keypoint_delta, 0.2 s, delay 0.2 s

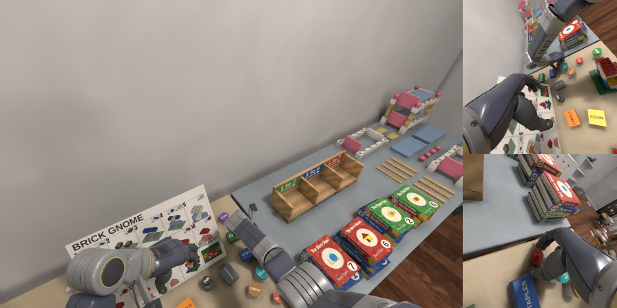R 136 835 376, 1 100 0, 95 0 -31, 48, tips 15 15 125, 24 78 126, 6 78 126, -10 40 66, -21 39 59. L -128 587 227, 0 100 0, -68 0 -74, 75, tips 15 -1 124, 24 -92 125, 6 -92 125, -10 -41 66, -21 -39 59. Base. Camera 853, 0 65 76, 100 0 0

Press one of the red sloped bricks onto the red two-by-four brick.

R501501500507500497492500502t500505500i500495500m500496500r500500500l500500500 L500500500503500503497500496t500500500i500500500l500500499 B500500500
